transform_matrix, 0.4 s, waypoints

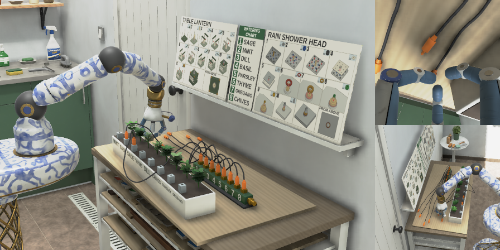R 570 38 902, -7 8 -99, -100 1 7, 21, tips 0 -11 129, 19 11 133, -19 11 134. Base. Camera -369 -1752 1623, 51 81 -31, 85 -53 0
matrix: -0.016 -0.997 -0.072 0.570 -0.997 0.010 0.083 0.038 -0.082 0.073 -0.994 0.902; gripper: 0.021; thumb: 0.000 -0.011 0.129; index: 0.019 0.011 0.133; middle: -0.019 0.011 0.134
base: 0.000 0.000 0.000

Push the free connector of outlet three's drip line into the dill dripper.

matrix: 0.026 -1.000 -0.009 0.571 -0.996 -0.027 0.087 0.046 -0.088 0.006 -0.996 0.900; gripper: 0.030; thumb: 0.000 -0.023 0.133; index: 0.020 0.011 0.133; middle: -0.020 0.012 0.133
